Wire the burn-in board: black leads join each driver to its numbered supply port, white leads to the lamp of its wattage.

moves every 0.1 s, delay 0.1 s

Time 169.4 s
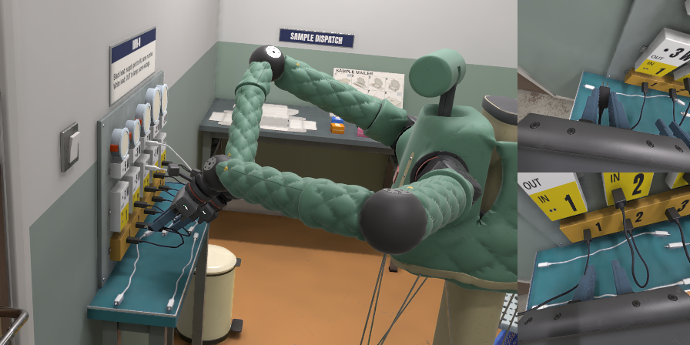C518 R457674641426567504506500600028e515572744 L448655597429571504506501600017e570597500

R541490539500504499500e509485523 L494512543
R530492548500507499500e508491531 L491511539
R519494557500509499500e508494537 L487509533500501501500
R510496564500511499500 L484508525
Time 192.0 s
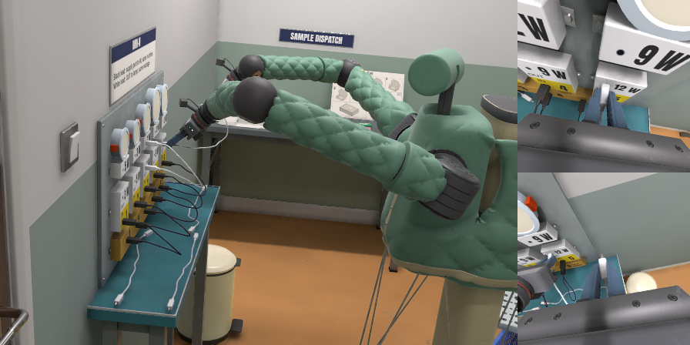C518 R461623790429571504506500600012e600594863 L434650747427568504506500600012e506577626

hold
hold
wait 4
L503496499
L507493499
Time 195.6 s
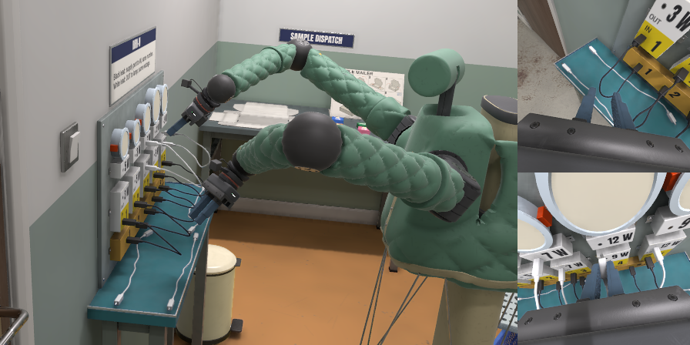C518 R439629715429571504506501600012e545574819 L469664626440571463447499585028e536576535

L499506476499495500500e504525483
L499504485499497500500e500522490
Le498512496
L501499499
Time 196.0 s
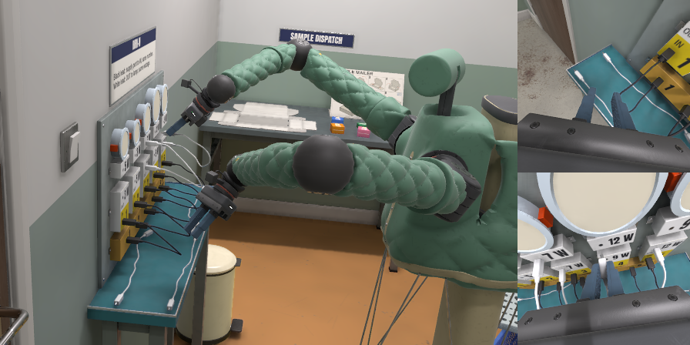C518 R439629715429570504506501600012e544574819 L468668614443571458441500581028e540584526

L502498501500500500500
hold
L501498501
R501499500
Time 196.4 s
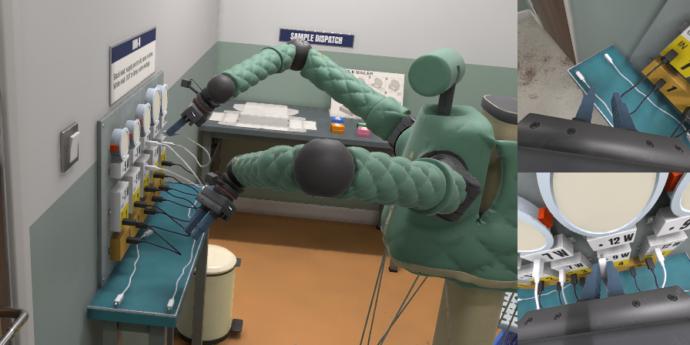C518 R439629715429570504506501600012e544574819 L468668613443571458440500580028e541585526

R501499501 L500498502
R501499502
L501498502
hold
hold
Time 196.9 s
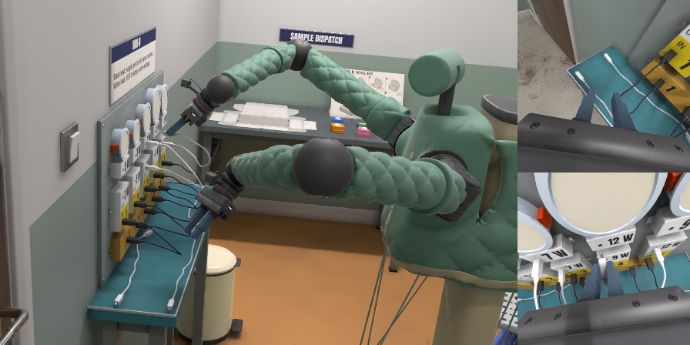C518 R439629715429570504506501600012e545574819 L468668614443571458440500580028e540585526

hold
R498499501 L495502497500499500509
R494499501500500499500 L488506492500498500500
R491499501 L477514484500496500500
R489498501 L467520477500494500500
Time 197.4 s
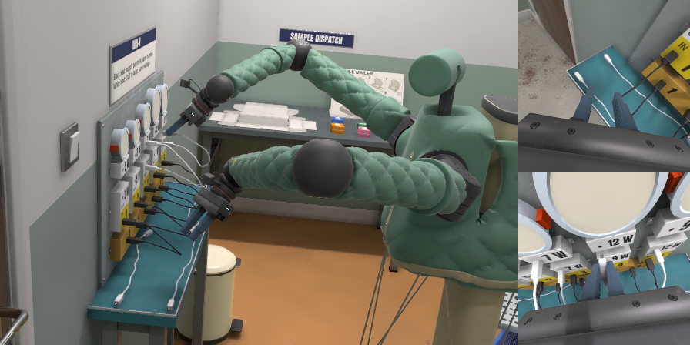C518 R438630715429571504506501600012e544574819 L466669613444571457439500580037e540585526

R489499501 L460526471500492500500e487517507
R489499501 L457527469500492500500e485516510
R488498501 L456528468500492500500
R487500501 L454528469500492501500
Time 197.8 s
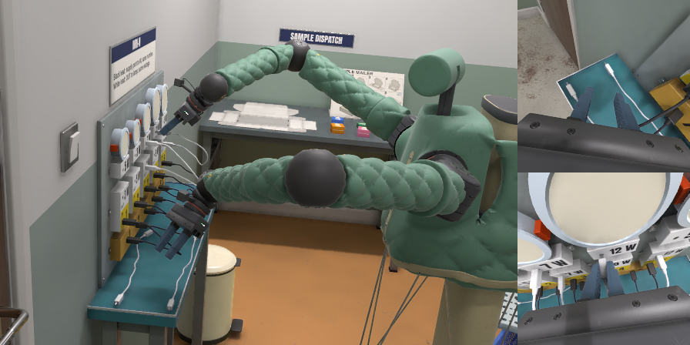C518 R433629716430571504506500600012e543574818 L450679602449571452432500573037e537591527

R488500501 L458530471500493501500e483535509
R487500502 L463530474500494500500e485537507
R490500502 L473531478500496500500
R493500501 L482527486500498501500
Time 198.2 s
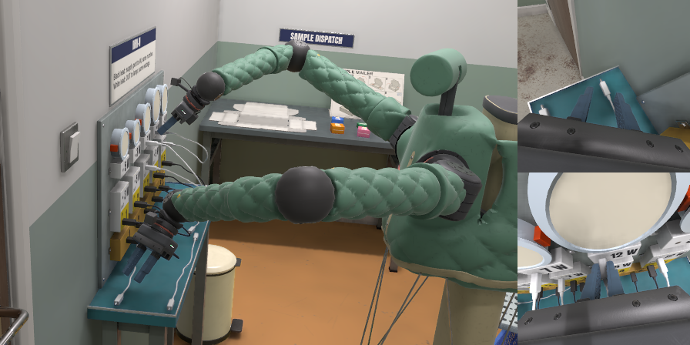C518 R432629716431573504506500600012e541575816 L433692590454571447424500565037e532602529

R498500501 L491522493
R501500501e498501498 L496515497
L501507500
R501500500 L502503500500500500500
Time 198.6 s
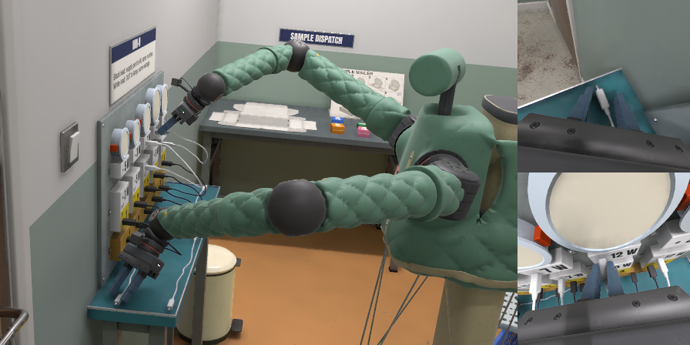C518 R432629716430571504506500600012e542574817 L427702586455571446423500564037e529608531

hold
hold
hold
hold
hold
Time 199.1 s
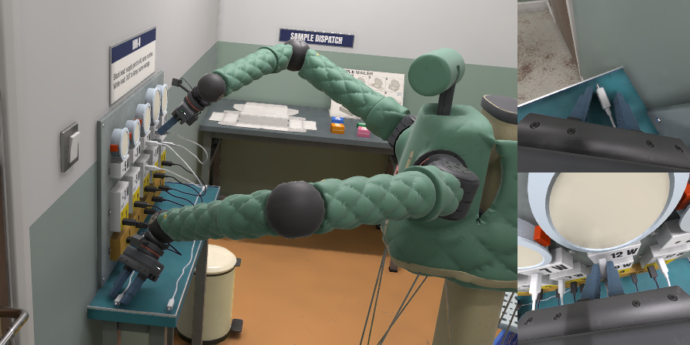C518 R432629716430571504507500600012e542574817 L427703586455571446423500564037e529609531

hold
L502498500
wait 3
R501500500500500500516 L501498501500500500463
hold
